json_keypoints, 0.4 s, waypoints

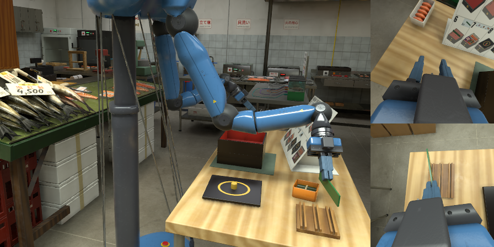R 476 -557 953, -21 -63 -75, -95 32 -1, 3. L 583 267 987, 70 -19 -69, -26 -97 0, 42. Base. Camera -146 -1347 1345, 21 95 -25, 98 -21 2
{"right": {"points": [500.6, -481.0, 1042.4, 486.2, -560.3, 952.8, 464.9, -553.0, 952.6]}, "left": {"points": [499.5, 289.7, 1070.4, 574.9, 237.3, 987.3, 591.1, 296.9, 987.3]}, "base": [0.0, 0.0, 0.000]}

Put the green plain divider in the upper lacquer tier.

{"right": {"points": [455.0, -399.2, 1056.7, 475.4, -477.6, 967.5, 455.2, -480.2, 967.5]}, "left": {"points": [499.3, 289.9, 1070.5, 574.8, 237.4, 987.4, 590.9, 297.0, 987.4]}, "base": [-0.1, 0.1, 0.000]}
